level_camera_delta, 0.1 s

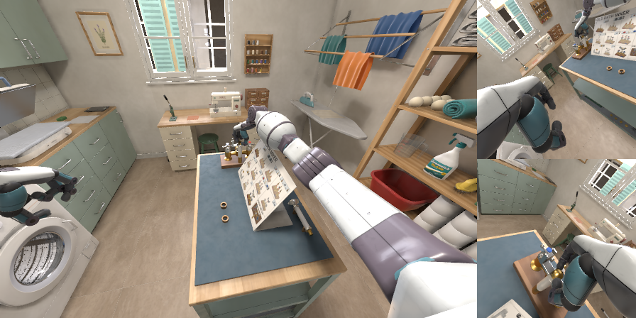R 13 519 876, 1 100 0, -62 1 78, 10, tips 24 36 133, 26 78 134, 8 54 92. L -495 364 273, 0 100 -1, -12 -1 -99, 17, tips 24 -32 133, 25 -85 135, 8 -54 93. Base. Camera 707, 0 59 81, 100 0 0

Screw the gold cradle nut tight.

R501500500500530500490t501511495i502490496m501500497 L500500500500500500501t500499500i500500500m500500500 B500500500
